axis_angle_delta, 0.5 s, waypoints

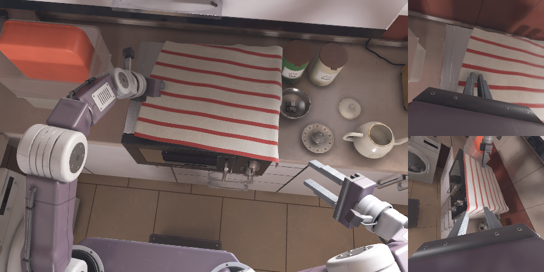R 365 -358 1298, 57 58 -58, 71 -1 70, 45. L 623 81 1200, 47 -24 -85, -20 -97 16, 10. Camera 158 -109 2122, 32 4 -95, 10 -99 0

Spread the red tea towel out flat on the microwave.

right position: 0.0 0.0 0.0
left position: -1.3 1.5 -0.2; rotation: -0.38 0.00 0.93 1.2
